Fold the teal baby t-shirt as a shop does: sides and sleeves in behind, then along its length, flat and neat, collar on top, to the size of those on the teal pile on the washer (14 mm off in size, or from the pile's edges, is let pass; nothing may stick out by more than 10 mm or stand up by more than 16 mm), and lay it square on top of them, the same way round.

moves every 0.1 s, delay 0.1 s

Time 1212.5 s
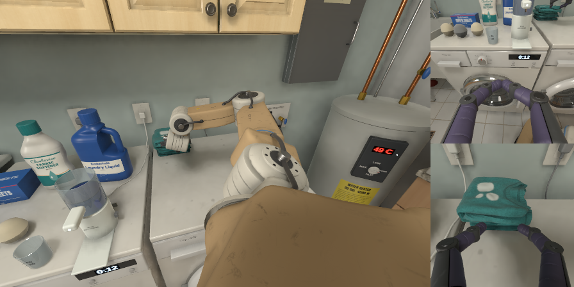C533 R458604416477553582597504525051t500466646i500534647e527546367 L422612241469541586594500535000t500507645i500493646e460613135 E425532

R498506499505500500500
R500503499
hold
hold
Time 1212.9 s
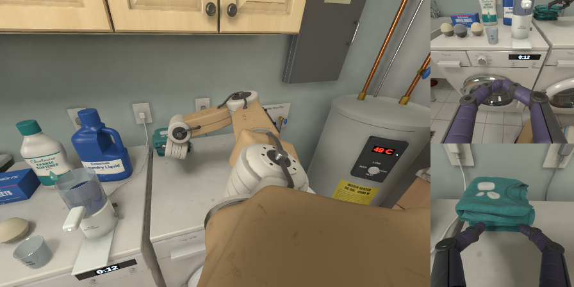C533 R458607416477548585597502525054t500464646i500535646e524546367 L422612241469541586594500535000t500507645i500493646e460613135 E425532

R501498500501498498500t500498500i500502500
R502498502501497497500t500497500i500504500
R503499504502497497500i500503500
R503499503502497497500t500497500i500504500
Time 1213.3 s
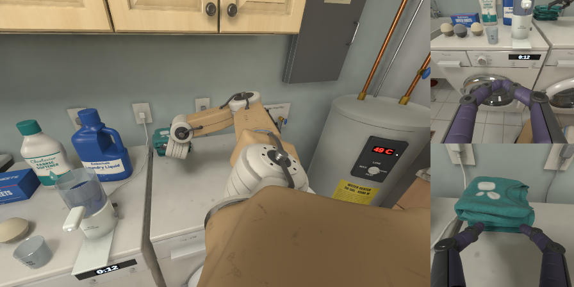C533 R458607418476548585596498528059t500462646i500538646e526547367 L422612241469541586594500535000t500507645i500493646e460613135 E425532

R502499503501496496500
R502499503501496497500t500497500i500503500
R502499503502497497500 Li500503498
R503499502502497497500t500496500i500503500
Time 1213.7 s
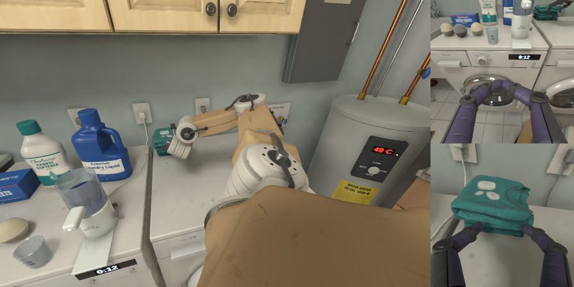C533 R459607420475547584594493532065t500459646i500541646e530548367 L422612241469541586594500535000t500507645i500493646e460613135 E425532

R502499502501496497500t500497500i500503500
R502498503501496497500t500497500i500504500
R502498503502497497500t500498500
R502499502502497497500
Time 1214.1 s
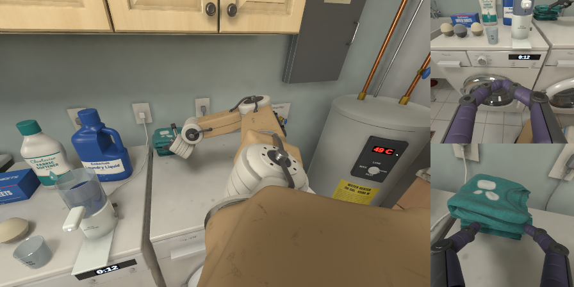C533 R459607421473547584592488536072t500455646i500544646e532549366 L422612241469541586594500535000t500507645i500493646e460613135 E425532

R502499501501498498500
hold
hold
hold
R500499500499499502500
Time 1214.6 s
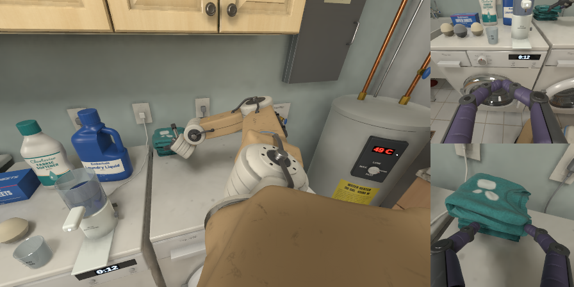C533 R460608422473547584591485538074t500455646i500545646e534549366 L422612241469541586594500535000t500507645i500493646e460613135 E425532

R500499501498499503500
R500499502498499504500
R500498502498499504500
R500499502498500504500
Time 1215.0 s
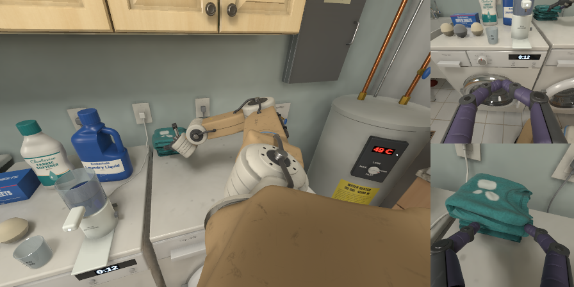C533 R459608423470548583591489539074t500455646i500545646e536550366 L422612241469541586594500535000t500507645i500493646e460613135 E425532

R500498502499500504500
R500498501499499504500
R501498501499499503500
R501498501499500503500
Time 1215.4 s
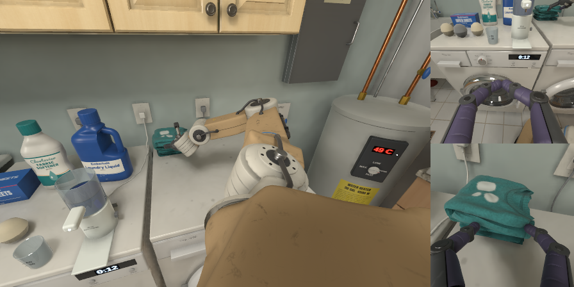C533 R459608424467548581591496540074t500455646i500545646e538551365 L422612241469541586594500535000t500507645i500493646e460613135 E425532

R500498501499500503500
R500498501499500503500
R500497502499500502500
R500498502499500502500
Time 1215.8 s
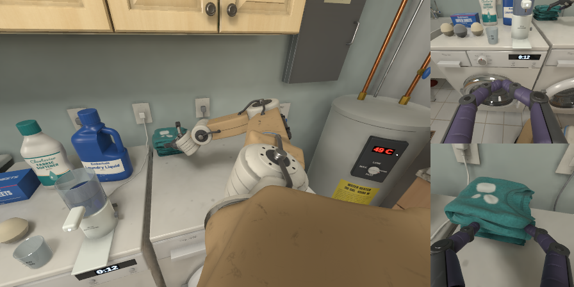C533 R459608425465548580592500540074t500455646i500545646e539551365 L422612241469541586594500535000t500507645i500493646e460613135 E425532

R500498501499499502500
R501498501499499502500
R501497502
R500498502500500501500
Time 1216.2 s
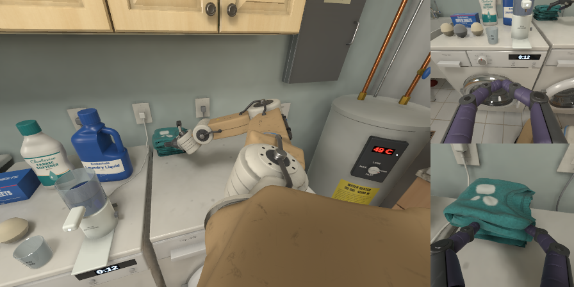C533 R458608426463548579591503541074t500455646i500545646e539551364 L422612241469541586594500535000t500507645i500493646e460613135 E425532

R500498502500500501500
R500498502
R501497502500499501500 Li500504499
hold
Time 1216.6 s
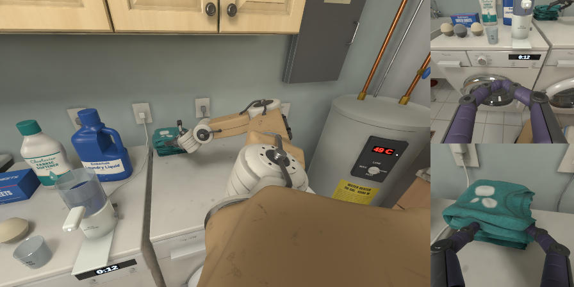C533 R458608427463548579591504541074t500455646i500545646e539551365 L422612241469541586594500535000t500507645i500493646e460613135 E425532

hold
hold
R500498500499500502500
R500498501
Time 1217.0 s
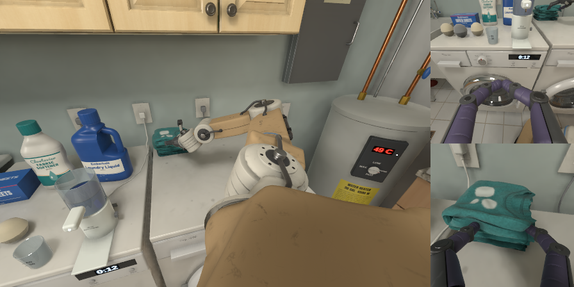C533 R458608428461548579591505542074t500455646i500545646e540551364 L422612241469541586594500535000t500507645i500493646e460613135 E425532

R501498501499500503500
R501498501499500503500
R501497501499501503500i500500501
R500497502499501502500
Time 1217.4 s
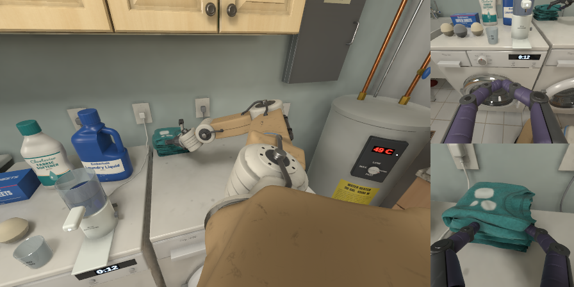C533 R458608429460548578591509541074t500455646i500545646e540551364 L422612241469541586594500535000t500507645i500493646e460613136 E425532

R500498502499501502500
R500498502499501502500i500501500
R500498501499501502500
R500498502499501502500
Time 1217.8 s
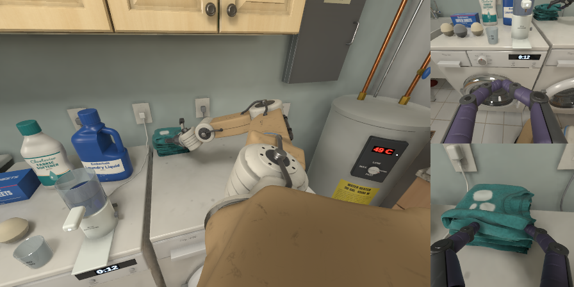C533 R458607430460548578591512539073t500455646i500545647e540551364 L422612241469541586594500535000t500507645i500493646e460613136 E425532

R500498502500501502500
R500498501500501501500
R500498501500502500500
R500499502500502500500
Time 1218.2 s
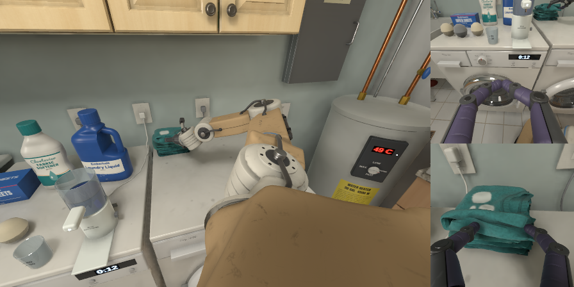C533 R458607431461547579592513537073t500455646i500545647e539551365 L422612241469541586594500535000t500507645i500493646e460613136 E425532

R500499502500502500500i500502500
R500499501
R500499501501501499500
R500499501501501498500
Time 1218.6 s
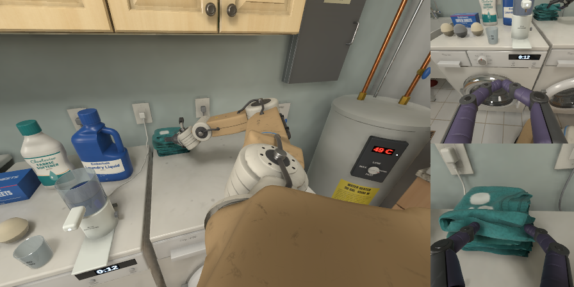C533 R458607432463547580593512535074t500455646i500545647e537550365 L422612241469541586594500535000t500507645i500493646e460613136 E425532

R500499500501501498500
R500499500501501498500
R501500500501501498500
R501500500500500498500
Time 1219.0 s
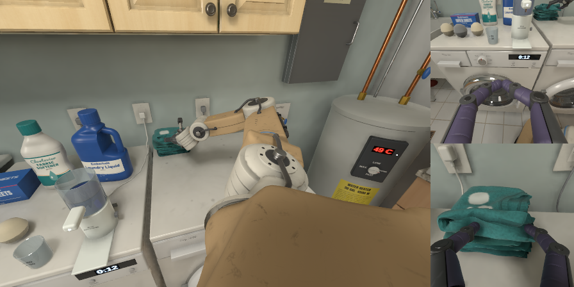C533 R458607432466547581594509534074t500455646i500545647e535550366 L422612241469541586594500535000t500507645i500493646e460613136 E425532

R500499500500500499500t500499500
hold
hold
R501499499500500500500i500502500
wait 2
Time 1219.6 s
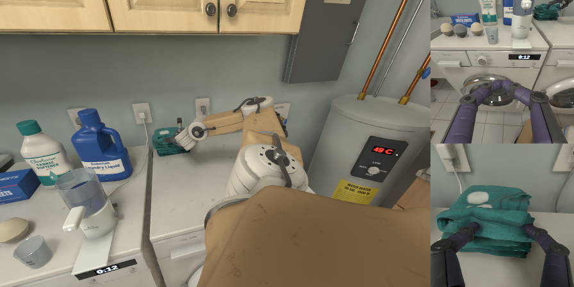C533 R458608432467548581594507534074t500454647i500545647e535550366 L422612241469541586594500535000t500507645i500493646e460613136 E425532

Ri500503500
Rt500500501
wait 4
R501497499
R501495498t500499499
R500494498i500503500
R500494497
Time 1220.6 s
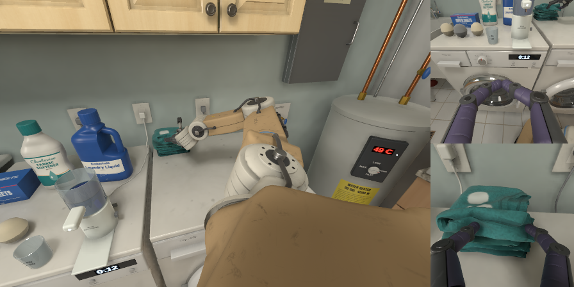C533 R458607432467548581594508534076t500454646i500547647e535550366 L422612241469541586594500535000t500507645i500493646e460613135 E425532

R501494496i500499500
R502493495t500503500i500496500
R502494494t500507500i500490500 Li500503498
R502494493t500510500i500486499
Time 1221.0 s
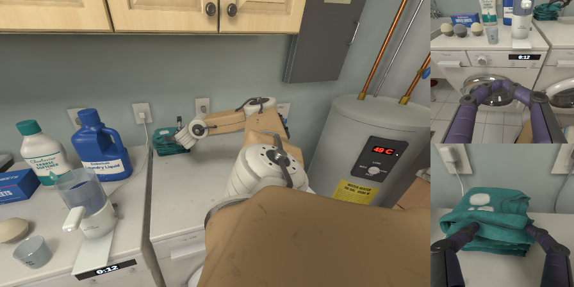C533 R458605431467548581594508534073t500455646i500545647e536550365 L422612241469541586594500535000t500507645i500493646e460613135 E425532

R501494492i500490500 Li500503499
R501494490t500506500i500494500
R502495488t500505500i500496500
R503496488
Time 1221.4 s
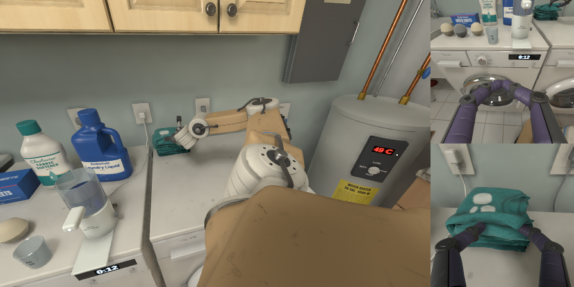C533 R458604427467548581594508534051t500465646i500533646e537550365 L422612241469541586594500535000t500507645i500493646e460613135 E425532

R503497488t500503500
R503498487t500488500i500512500
R502498487t500486500i500514500
R502498488t500489500
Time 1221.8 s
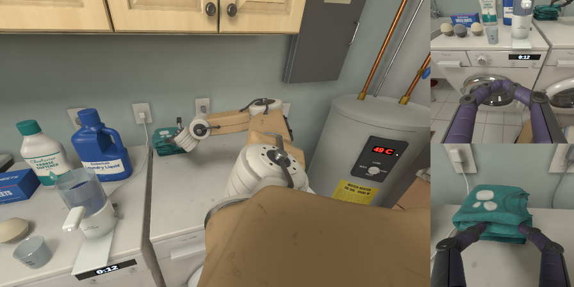C533 R459603422467548581594508534065t500458646i500540647e539551365 L422612241469541586594500535000t500507645i500493646e460613135 E425532

R502498490
R503498492i500502500
R502499495
hold
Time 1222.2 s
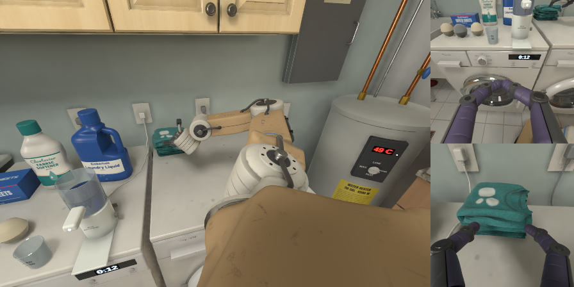C533 R460603419467548581594508534074t500454646i500545646e540551364 L422612241469541586594500535000t500507645i500493646e460613135 E425532

hold
hold
R498493499498500499500t500501500i500499500
R497488500495501497500t500505500i500493500
R496487502493501496500t500501500i500499500
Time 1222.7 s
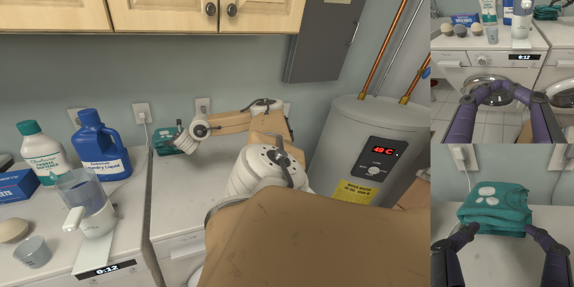C533 R459602419467550580594508534073t500455646i500545646e538550365 L422612241469541586594500535000t500507645i500493646e460613135 E425532

R496488503493501496500t500504500i500494500
R497489504493502496500t500501500i500499500
R497489504493502496500t500501500
R496490504493502496500t500501500
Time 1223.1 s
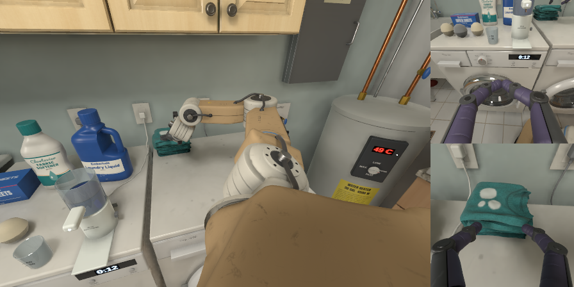C533 R458599421471558576595506532065t500458646i500540646e533547366 L422612241469541586594500535000t500507645i500493646e460613135 E425532

R496491504493502496500i500499500 Li500504498
R496492504493502496500t500504500i500493500
R496493505493501496500t500503500i500497500
R496493506493501496500t500504500i500495500
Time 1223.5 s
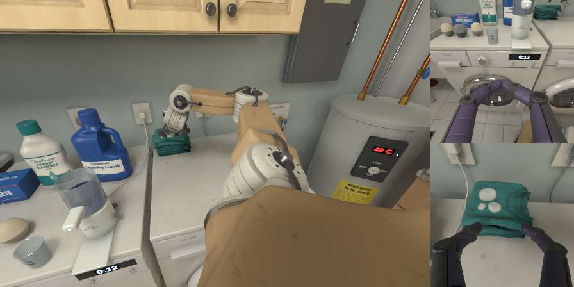C533 R456596423476567570596504529062t500460646i500538646e526544367 L422612241469541586594500535000t500507645i500493646e460613135 E425532

R496493507493501496500t500501500i500499500
R496494507493501496500t500501500i500501500
R495495508493502497500i500499500
R495495509494502497500t500502500i500499500
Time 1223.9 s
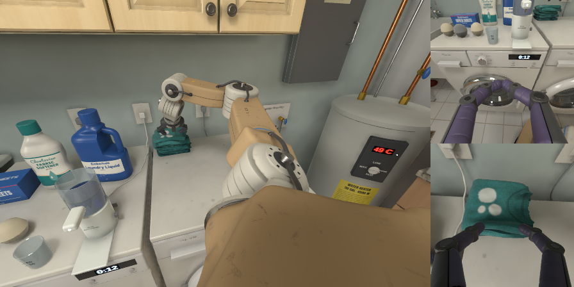C533 R454595426481577561596501527056t500463646i500536646e516539367 L422612241469541586594500535000t500507645i500493646e460613135 E425532

R496496509494501497500i500499500
R498496505t500501500
R500497500499500499500
Li500503499
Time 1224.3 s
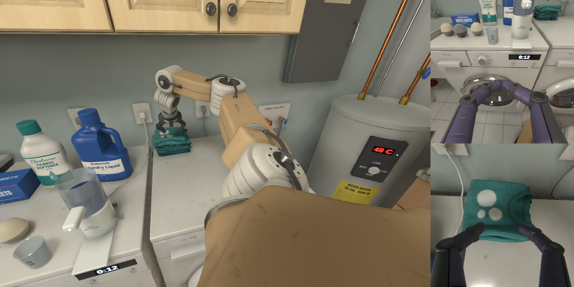C533 R453594429485581556597500526054t500464646i500535647e510536366 L422612241469541586594500535000t500507645i500493646e460613135 E425532

R501498499
hold
hold
R505499497
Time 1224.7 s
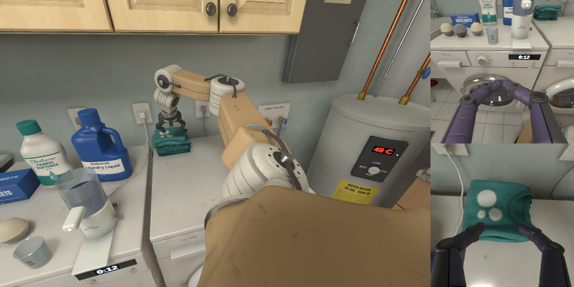C533 R453594429485581556597500526054t500464646i500535647e510536366 L422612241469541586594500535000t500507645i500493646e460613135 E425532

R509499497500501501500t500504499i500494499
R510500497t500505500i500495500
R509500497500501501500t500505500i500495500
R508501497500501501500t500504500i500496500
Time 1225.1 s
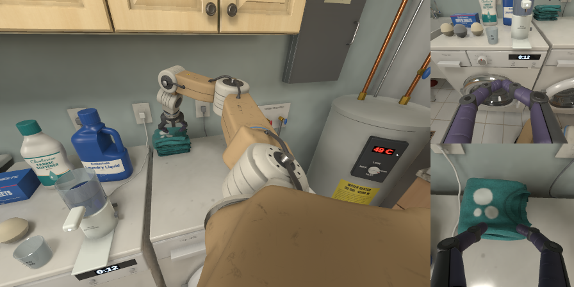C533 R455595429485581556597501525046t500468646i500531646e513537367 L422612241469541586594500535000t500507645i500493646e460613135 E425532

R507501498t500505500i500496500
R507502498500501501500t500505500i500496500
R506501498t500504500i500495500
R506502498500501501500t500504500
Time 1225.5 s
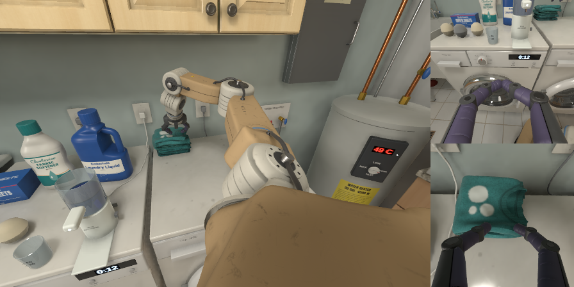C533 R458596428485581556597502523034t500475646i500525646e517539367 L422612241469541586594500535000t500507645i500493646e460613135 E425532

R504502499t500504500i500491500
R503502499500501501500t500504500i500496500
R502502498t500504500i500496500
R502503498t500504500i500496500
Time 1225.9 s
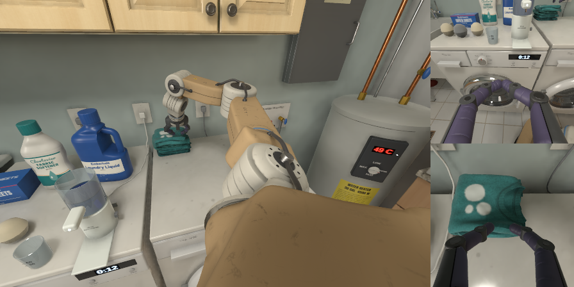C533 R459597428484581557597503522024t500479646i500520646e518540367 L422612241469541586594500535000t500507645i500493646e460613135 E425532

R501504499t500500501i500499500
R501504500t500503499i500495498
R501504500t500502500i500498500
R501504500t500504499i500496499
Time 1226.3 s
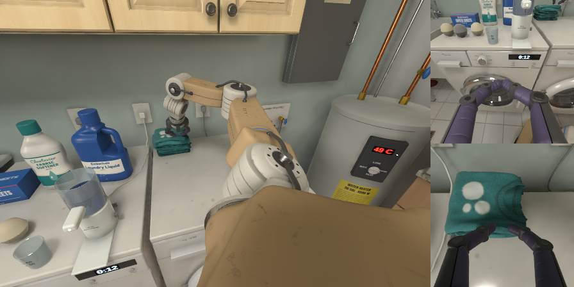C533 R460600429485581557597503522016t500483646i500515645e519541367 L422612241469541586594500535000t500507645i500493646e460613135 E425532

R500504500t500506498i500492498
R500504500t500501500i500499500
R501504500t500503499i500495499
R501503500t500505499i500494498
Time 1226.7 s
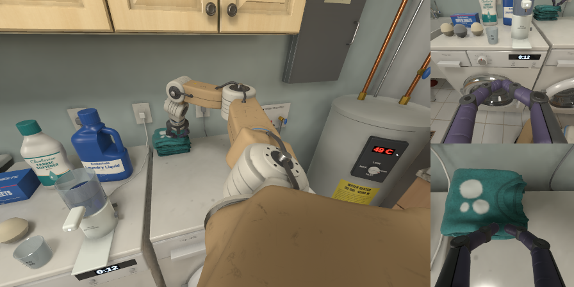C533 R459603429485581557597503522008t500487645i500511645e518541367 L422612241469541586594500535000t500507645i500493646e460613135 E425532

R501502500t500504499i500496499
R500501500t500501500i500499500
R501501499t500499501i500502501
R501500499t500498501i500503501
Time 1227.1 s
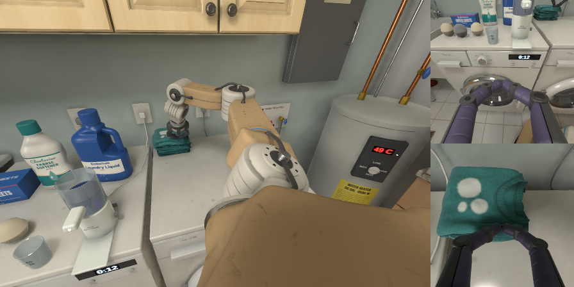C533 R459604430484581557597503522001t500490644i500508644e518542367 L422612241469541586594500535000t500507645i500493646e460613135 E425532

Ri500503502
Rt500499501
Rt500499501i500502501
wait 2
R501499499499500500500
R500500499
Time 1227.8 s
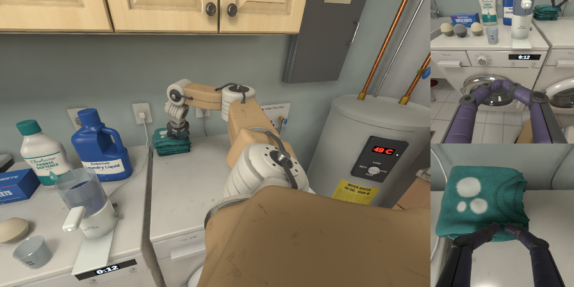C533 R459604430484581557597503522006t500488646i500511646e518542367 L422612241469541586594500535000t500507645i500493646e460613135 E425532

R500501499 Li500504498
hold
R501500499i500501501
R501500498 Li500504499
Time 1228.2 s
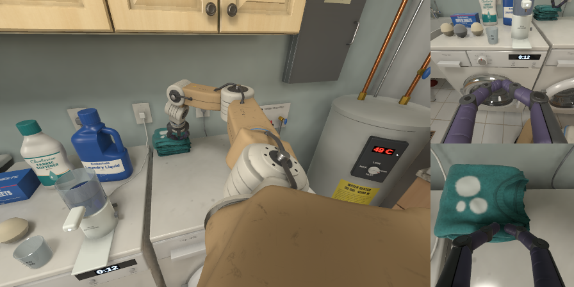C533 R459605430485582556597503522006t500488646i500511646e518542367 L422612241469541586594500535000t500507645i500494646e460613135 E425532

R501500498
R501500499
R501500499
R501500499
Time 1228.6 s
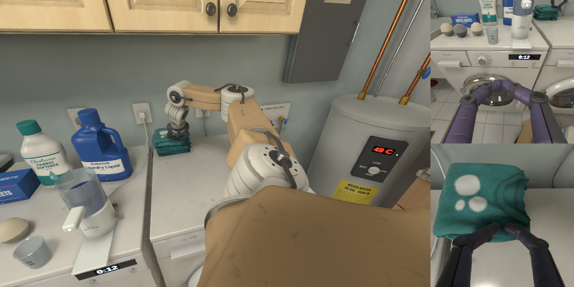C533 R459606430484582556597503522007t500488646i500511646e518542367 L422612241469541586594500535000t500507645i500494646e460613135 E425532

R501500499
R501501499
hold
R501498499
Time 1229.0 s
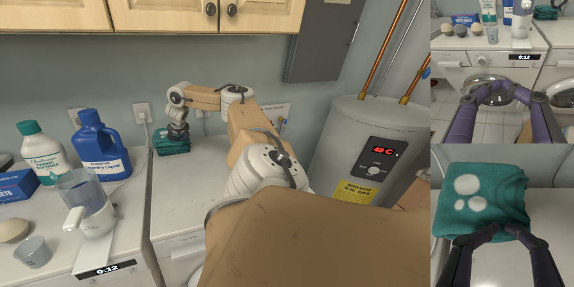C533 R459607430484581556597503522006t500488646i500511646e518542368 L422612241469541586594500535000t500507645i500494646e460613135 E425532

hold
R501498499
Li500503498
hold
hold
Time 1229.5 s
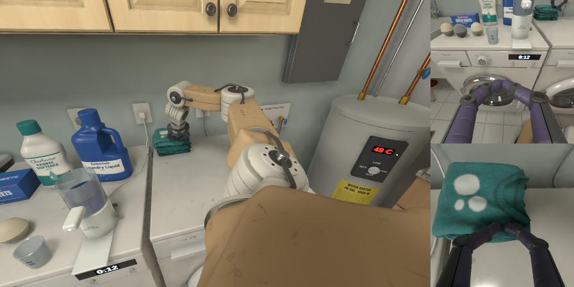C533 R459606430484582556597503522006t500488646i500511646e518542368 L422612241469541586594500535000t500507645i500493646e460613135 E425532

R501496498
R501493498t500498500i500502500
R501491499t500496500i500504500
R500491499t500494500i500506500
R499492498501500500500
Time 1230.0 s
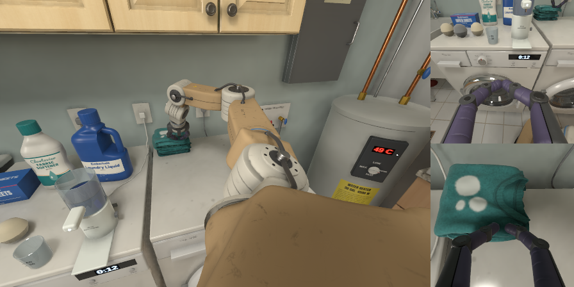C533 R459604430484582556597503522011t500485646i500513646e518542367 L422612241469541586594500535000t500507645i500493646e460613135 E425532

R499494498503500500500t500495500i500506500
R497495497505500500500
R494495496506500501500t500495500i500506500
R491495495506500501500
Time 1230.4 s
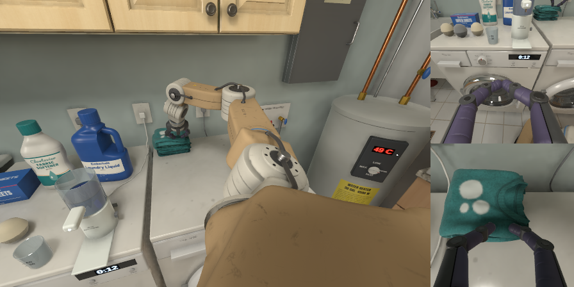C533 R459603430484580559597503522022t500480646i500519646e518542367 L422612241469541586594500535000t500507645i500493646e460613135 E425532

R489496495506500501500t500494500i500506500
R489497495506499500500
R491497495506499500500t500495500i500505500
R495498496505499501500
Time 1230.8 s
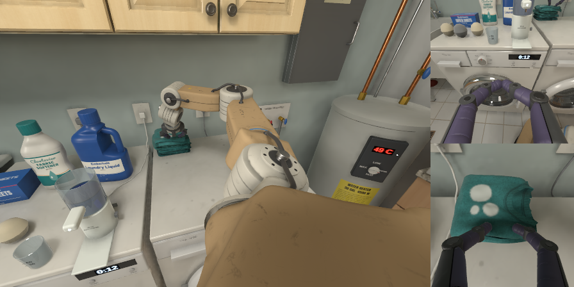C533 R454602428484573566597501523036t500473646i500526646e516542367 L422612241469541586594500535000t500507645i500493646e460613135 E425532

R498498498504500501500t500496500i500504500
R500500499
R500501498t500497500i500503500
R501501498
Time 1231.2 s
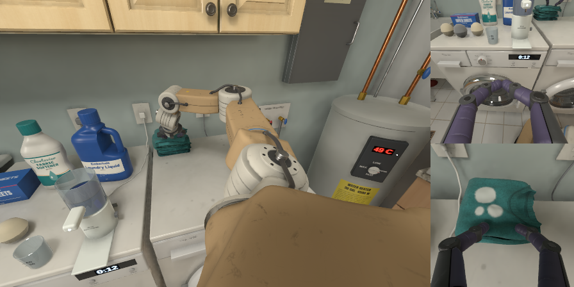C533 R452602428483570569597501523044t500469646i500530646e516542367 L422612241469541586594500535000t500507645i500493646e460613135 E425532

R501501499
R501502499
R501502499
R501502498
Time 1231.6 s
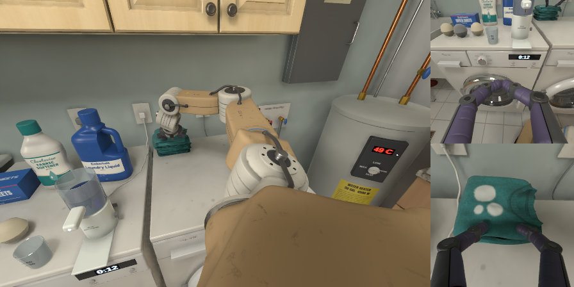C533 R452603428483570569597501523047t500468646i500531646e516543367 L422612241469541586594500535000t500507645i500493646e460613135 E425532

R501501498
R501500499
R501499499
hold
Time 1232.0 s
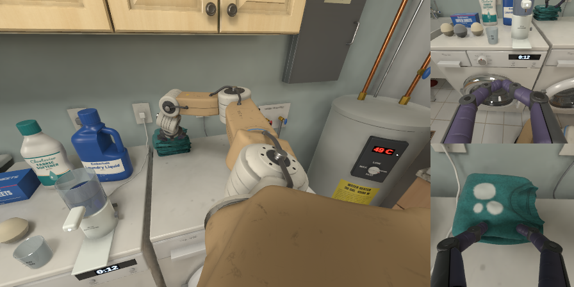C533 R453605428483570569597501524047t500468646i500531646e516543367 L422612241469541586594500535000t500507645i500493646e460613135 E425532

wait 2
R500498499500499500500
R500499499
R500500499
R501501498
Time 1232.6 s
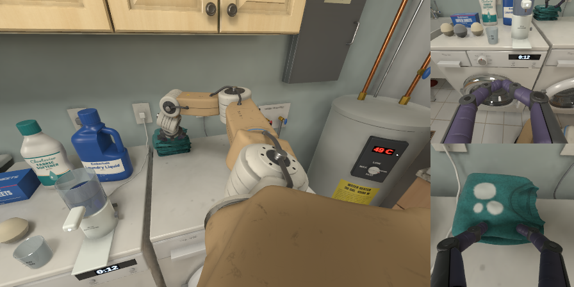C533 R452605428482570569597501524047t500468646i500531646e517543367 L422612241469541586594500535000t500507645i500493646e460613135 E425532

hold
R501500499 Li500504499
R501500499
R501500499
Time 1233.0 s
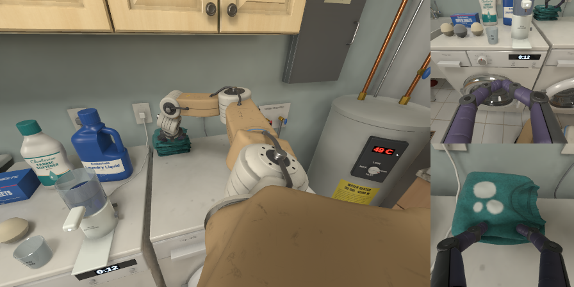C533 R452606428482570569597501524047t500468646i500531646e517543368 L422612241469541586594500535000t500507645i500493646e460613135 E425532

R501500498
R501500498t500501501
R501500499
R501500499
